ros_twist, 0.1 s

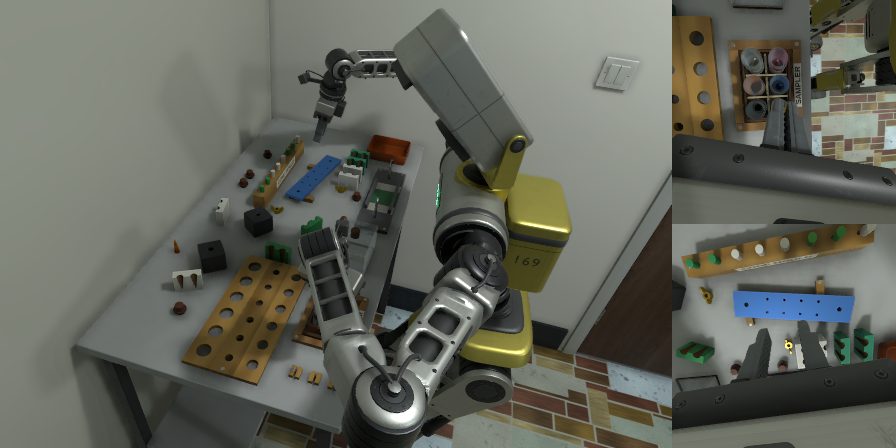R 438 -360 172, 21 0 -98, 0 -100 0, 32. L 265 165 123, -13 -39 -91, -95 32 0, 3. Base. Camera 179 792 833, 13 -76 -64, -97 -22 6

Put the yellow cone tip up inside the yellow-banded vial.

right_twist: {linear: {x: 0.000, y: 0.000, z: 0.000}, angular: {x: 0.00, y: 0.00, z: 0.00}}
right_gripper: {position: 0.032}
left_twist: {linear: {x: 0.008, y: 0.001, z: -0.052}, angular: {x: 0.00, y: 0.00, z: 0.00}}
left_gripper: {position: 0.005}
cmd_vel: {linear: {x: 0.000, y: 0.000}, angular: {z: 0.00}}
